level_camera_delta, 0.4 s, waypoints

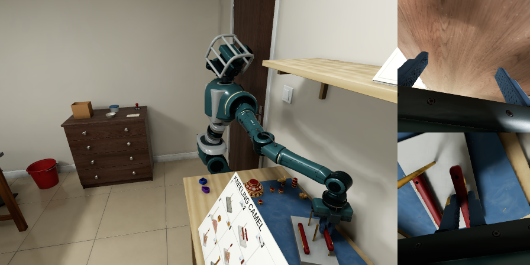R 438 650 562, 1 100 0, 97 -1 -25, 15. L 243 325 1813, 77 55 32, 37 3 -93, 110. Base. Camera 733, -1 41 91, 100 3 0

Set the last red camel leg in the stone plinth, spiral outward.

R500507500501495499485 L500500500 B500500500
